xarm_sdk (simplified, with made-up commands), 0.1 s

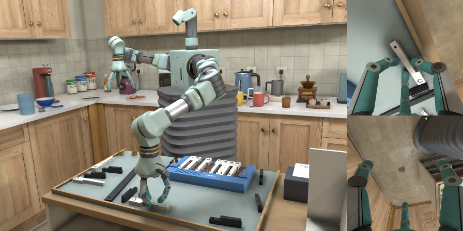R 375 -252 277, 0 0 -100, 0 100 0, 142, tips 0 -82 147, 71 41 147, -71 41 147. L 430 648 32, 0 0 -100, 70 71 0, 31, tips 0 23 147, 20 -12 146, -20 -12 146. Base. Camera 618 1488 505, -30 -93 -23, -95 32 -4
right.set_servo_cartesian([375.0, -251.7, 276.8, 179.9, -0.2, 180.0])
right.set_gripper_position(850)
right.move_thumb(0.0, -81.8, 146.7)
right.move_index(70.7, 40.8, 146.7)
right.move_middle(-70.7, 40.8, 146.7)
left.set_servo_cartesian([430.0, 648.1, 32.1, 180.0, 0.1, 135.2])
left.set_gripper_position(183)
left.move_thumb(0.0, 23.1, 146.6)
left.move_index(20.3, -11.7, 146.4)
left.move_middle(-20.2, -12.0, 146.2)
base.move(0.0, 0.0, 0.0)

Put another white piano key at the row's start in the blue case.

right.set_servo_cartesian([374.8, -251.7, 276.8, 179.9, -0.1, 180.0])
left.set_servo_cartesian([430.2, 647.4, 27.5, 179.9, 0.1, 135.2])
left.set_gripper_position(184)
left.move_thumb(0.0, 23.2, 146.6)
left.move_index(20.4, -11.7, 146.4)
left.move_middle(-20.4, -12.0, 146.2)
base.move(0.1, -0.2, 0.0)
